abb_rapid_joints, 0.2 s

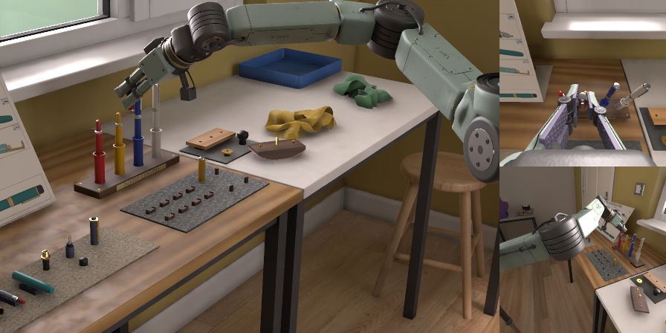R joints 41 109 -90 90 -113 62 -116, 952 46 193, 76 -4 -65, -6 -100 0, 13. Torso joints 572. Base. Camera -15 1311 680, 45 -81 -37, -87 -49 4
MoveAbsJ [40.8,109.5,-90.5,90.4,-113.4,62.1,-116.1], vmax, fine, tool0;
g_MoveTo 12.8;
Set_torso [571.9];
Set_base [0.0,0.0,0.0];

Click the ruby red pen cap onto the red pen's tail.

MoveAbsJ [32.9,108.4,-92.7,82.5,-114.6,61.9,-116.4], vmax, fine, tool0;
g_MoveTo 0.1;
Set_base [0.2,0.0,0.0];
